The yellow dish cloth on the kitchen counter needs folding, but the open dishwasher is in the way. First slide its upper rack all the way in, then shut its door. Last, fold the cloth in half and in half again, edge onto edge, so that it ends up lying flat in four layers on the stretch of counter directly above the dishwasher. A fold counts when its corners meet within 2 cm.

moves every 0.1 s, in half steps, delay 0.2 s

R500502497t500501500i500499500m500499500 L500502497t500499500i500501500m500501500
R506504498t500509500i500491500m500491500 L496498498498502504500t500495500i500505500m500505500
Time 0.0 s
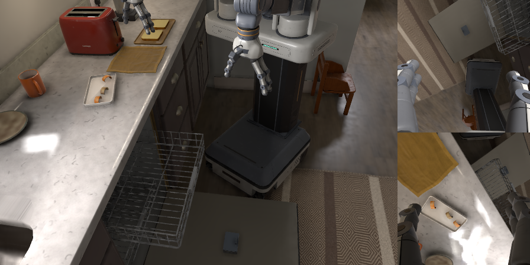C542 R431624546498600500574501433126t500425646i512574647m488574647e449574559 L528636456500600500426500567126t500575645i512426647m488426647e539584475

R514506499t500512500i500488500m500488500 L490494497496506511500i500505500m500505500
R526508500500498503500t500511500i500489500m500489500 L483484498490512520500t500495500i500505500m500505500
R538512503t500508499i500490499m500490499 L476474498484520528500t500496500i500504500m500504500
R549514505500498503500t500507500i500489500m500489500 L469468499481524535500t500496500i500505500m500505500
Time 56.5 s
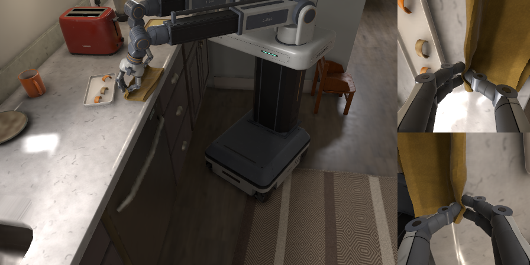C542 R421677562492600501402492520000t500488644i512504646m488505645e446620574 L412677516456589509587545482000t500510645i512494647m488493647e462625519

R478508502 L483510501502500506500i500514493
R487506500 L490508500501500504500
L494504499
hold
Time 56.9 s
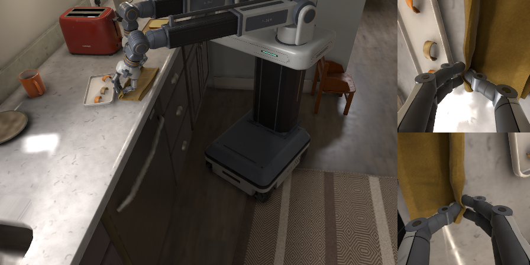C542 R416679563492600501402492520000t500488644i512504646m488505645e442621574 L408679517451587510585550483000t500509645i512494647m488493647e461628520

R500502497
hold
hold
hold
R502502499
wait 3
Rt500511495i500492496m500494497 Lt500487493i500511494m500511494
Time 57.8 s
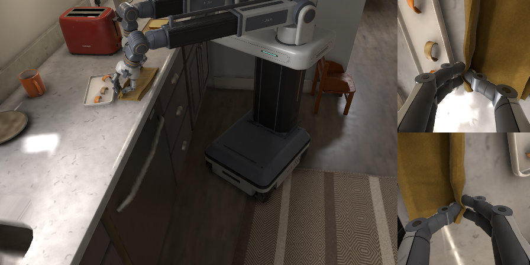C542 R416679564492600501402492520000t500488644i512504646m488505645e442621575 L408679517451587510585550483000t500509645i512494647m488493647e461628520

Rt500503499i500502499m500502500 Lt500497497i500501497m500501497
Rt500494501i500513501m500512502 Lt500508500i500489499m500490499
Rt500490502i500517501m500515502 Lt500513501i500485500m500486500
Rt500489502i500516501m500514501 Lt500514501i500485500m500486500
Rt500494501i500509500m500507500 Lt500508501i500491501m500492501
Rt500498500i500503500 Lt500502500i500497500m500497500
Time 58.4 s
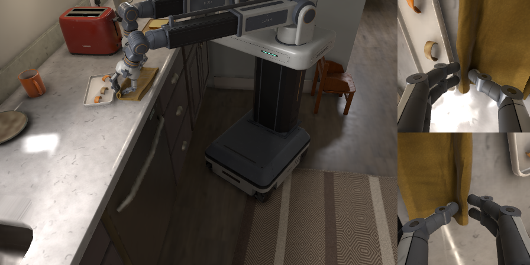C542 R416679564492600502402492520021t500480645i512518646m488519647e442621575 L408679517451587510585550483021t500520645i512482646m488482646e461628520

hold
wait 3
R496496498 L496496498501500502500
R494488499 L492488499502500506500
R492478499500498500500 L489480499502500509500
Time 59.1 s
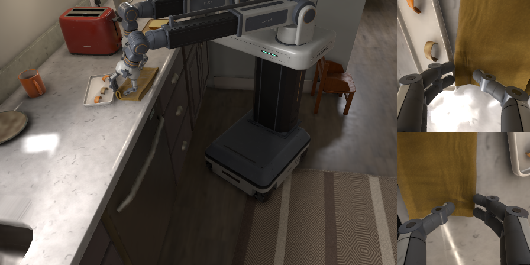C542 R416679564492600501402492520026t500478645i512521646m488521646e441621575 L408679517451587510585550483027t500522645i512479646m488479646e460627520

R492470499500494500500t500495500i500504500m500505500 L492472496502500509500
R494464499498482501500t500493500i500507500m500507500 L507470489502500509500
R503464500500470503500i500506500 L526472482502500506500
R510468500501456502500 L551476471502500503500
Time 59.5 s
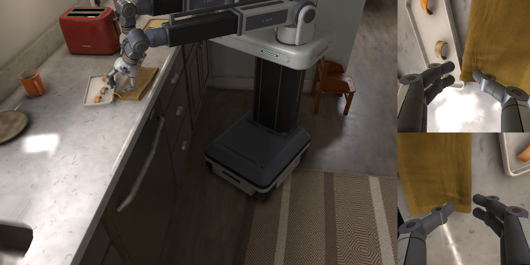C542 R414673564492600501402492516030t500475645i512523646m488523646e440616575 L406673517446584511582555483027t500522645i512479646m488479646e463624519

R516472500500444500500 L569478461
R519478498498440501500 L579482458
R520486500498438501500 L582482459
R520494500498436501500 L584482458500500500500
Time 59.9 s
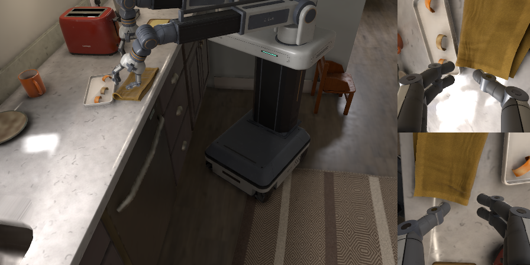C542 R416666565491600497402491481040t500471645i512528647m488528646e443611578 L418668511444582511581557484027t500522645i512479646m488479646e476620513

R520500500500436503500 L584482458
R522508498500436503500 L582482459
R520514500498436501500 L581482457
R520518500498438501500 L581482457
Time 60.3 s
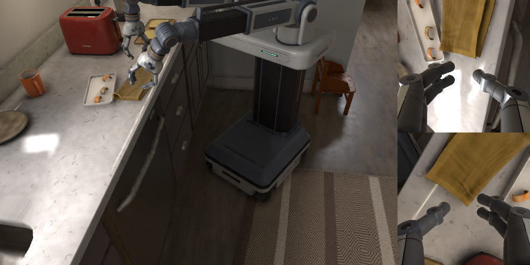C542 R421665565492599493422489439040t500471645i512528647m488528646e447610581 L436663503444582511580557484027t500522645i512479646m488479646e493617507

R519522498498438501500 L580482460
R516524498498442501500 L574484462
R514522499500450500500 L564486465
R512516499501466502500 L544492476
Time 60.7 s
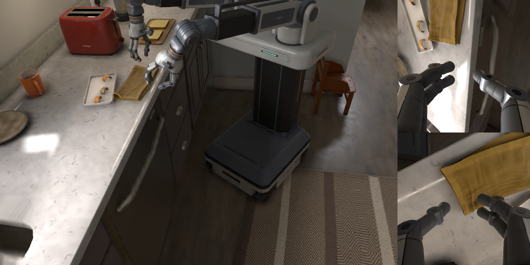C542 R425668565495599489458488410040t500471645i512528647m488528646e449614584 L454659495444582511580557484027t500522645i512479646m488479646e508614501

R508510497500478500500 L528496483
R503506498500490500500
L503502495
hold
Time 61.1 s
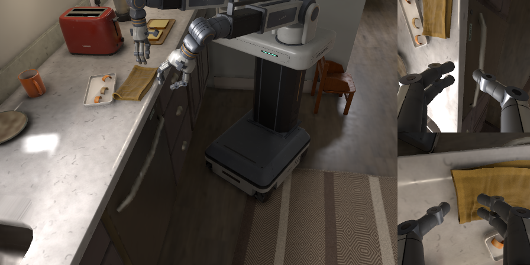C542 R427671565498599488480488403040t500471645i512528647m488528646e450616584 L462656490444582511580557484027t500522645i512479646m488479646e514612499

R500502497500500500500
hold
R499510496
R499518496
R499528496500498500500
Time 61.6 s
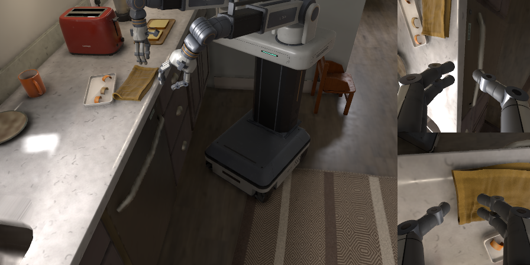C542 R427672566497599488480487403040t500471645i512528647m488528646e450617584 L462656490444582511581557484027t500522645i512479646m488479646e514612499

R499534496
R499536496
R499534496
R499528496500498500500
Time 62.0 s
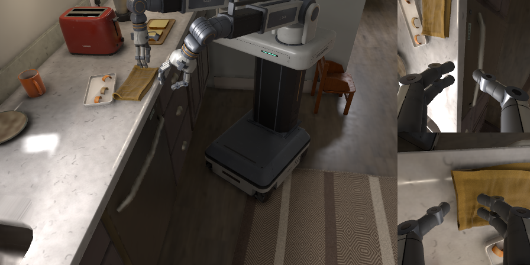C542 R427678565498599487481487403040t500471645i512528647m488528646e450622584 L462656490444582511581557484027t500522645i512479646m488479646e514612499

R500520497
R499514498
hold
R499508496
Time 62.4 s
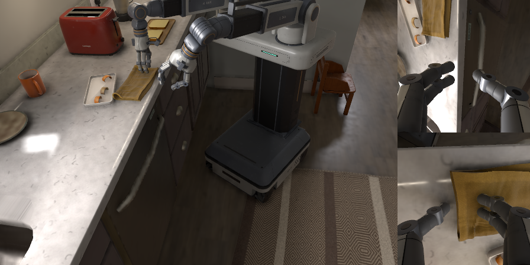C542 R427683565498599487482487402039t500471645i512528647m488528646e449625584 L462656490444582511581557484027t500522645i512479646m488479646e514612499

hold
hold
Rt500504501i500495500m500495500
hold
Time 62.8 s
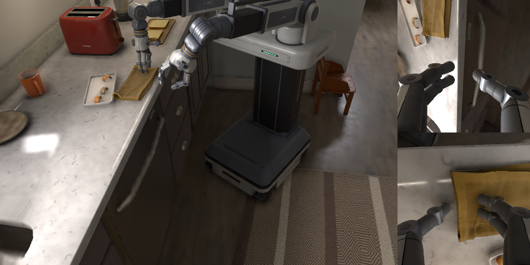C542 R427683565498599488482488402039t500471645i512528646m488528646e449625584 L462656490444582511581557484027t500522645i512479646m488479646e514612499

hold
Rt500505500i500495500m500495500
Rt500506500i500495500m500495500
Ri500495500
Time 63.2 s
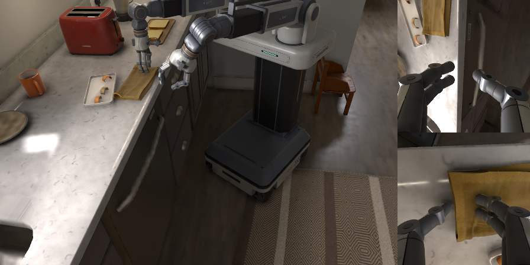C542 R427683565498599488482488402033t500473646i512523647m488524646e449625584 L462656490444582511581557484027t500522645i512479646m488479646e514612499

Rt500506500i500495500m500495500
Rt500506500i500495500m500495500
Rt500506500i500495500m500495500
Rt500506500i500495500m500495500
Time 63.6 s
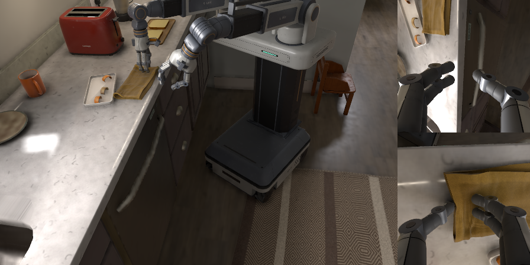C542 R427683565498599488482488402023t500478646i512518647m488519647e449625584 L462656490444582511581557484027t500522645i512479646m488479646e514612499

Rt500506500i500495500m500495500
Rt500506500i500495500m500495500
Rt500506500i500495500m500495500
Rt500506500i500494500m500495500
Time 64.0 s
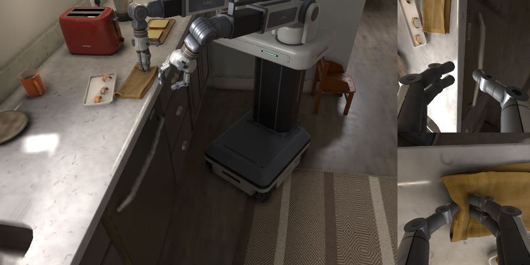C542 R427683565498599487482487402012t500485646i512514647m488514647e449625584 L462656490444582511581557484027t500522645i512479646m488479646e514612499

Rt500506500i500494500m500495500
Rt500507499i500494499m500494499
Rt500507499i500498499m500494499
Rt500503499i500497499m500498499
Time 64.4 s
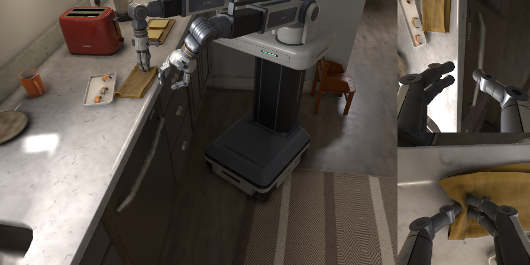C542 R427683565498599487482487403005t500489647i512511648m488512647e449625584 L463656490444582511581557484027t500522645i512479646m488479646e514612499

Rt500507497i500493498m500494498
Rt500512494i500489496m500490496
Rt500515493i500486495m500487495
hold
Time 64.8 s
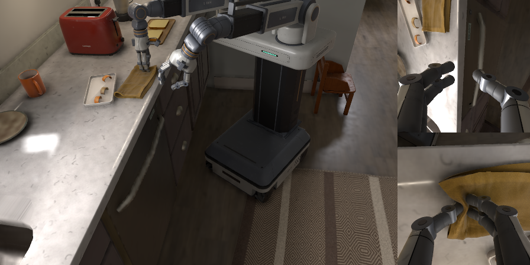C542 R427683565498599487482487403001t500492645i512510647m488511647e449625584 L462656490444582511581557484027t500522645i512479646m488479646e514612499

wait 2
R499498496500500500500
R498486494496500501500
R496470488491500502500i500488495
R496454482487500503500
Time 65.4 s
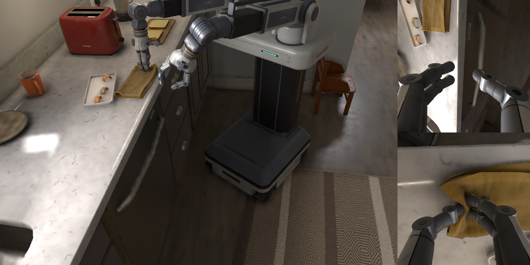C542 R426682565498599486482486403000t500493645i512509647m488510647e449624585 L462656490444582511581557484027t500522645i512479646m488479646e514612499

R492448473484500502500
R486452465484500502500
R480460455485500504500
R478468446487500503500
